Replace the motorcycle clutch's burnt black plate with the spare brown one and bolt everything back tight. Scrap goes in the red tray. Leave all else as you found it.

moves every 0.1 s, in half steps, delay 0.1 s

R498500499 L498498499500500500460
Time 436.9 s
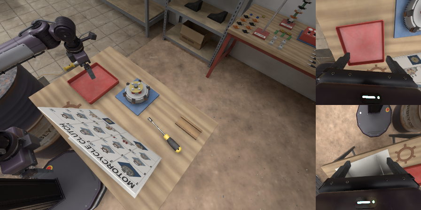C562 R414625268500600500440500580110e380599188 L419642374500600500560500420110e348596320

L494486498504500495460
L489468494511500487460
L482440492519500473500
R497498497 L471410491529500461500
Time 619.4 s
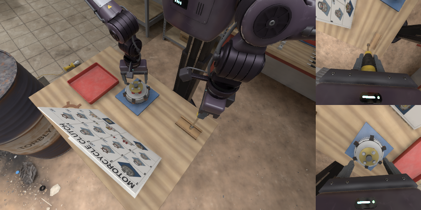C562 R479644358500600499400500493088e428547403 L540603299501600500536500593029e612520293

L497498503
hold
hold
hold
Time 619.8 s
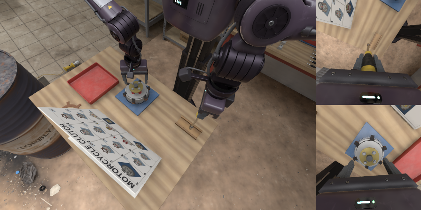C562 R480644358500600499400500493088e428547403 L540603299501600500536500593029e611520293

R499516502502500501500
R497534501
R495544503500498500500
R497546503
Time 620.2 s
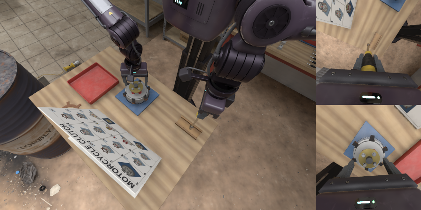C562 R479649358500600500400500493088e429550401 L540603299501600500536500593029e611520293

R497528503
hold
R499498502
R501498503500500500460
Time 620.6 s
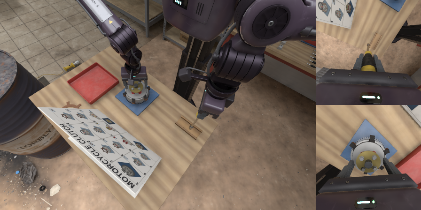C562 R479654358500600500400500492088e429553401 L540603299501600500536500593029e611520293

R501500503500500500460
R499500502500500500460
R499498502500500500460
R499498502500500500490
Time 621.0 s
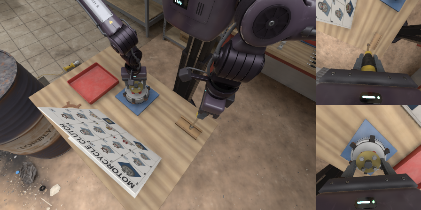C562 R479654358500600501400500492071e429553401 L540603299501600500536500593029e611520293

R501498503500500500490
R501498503500500500490
R501496503
R501494503
R501492503
R499490502
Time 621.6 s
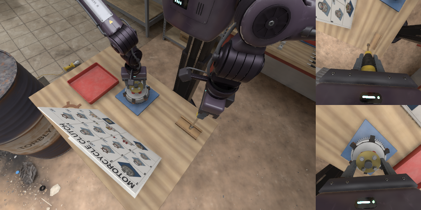C562 R479654358500600501400500492071e429553401 L540603299501600500536500593029e611520293

R499490502
hold
R501496503
hold
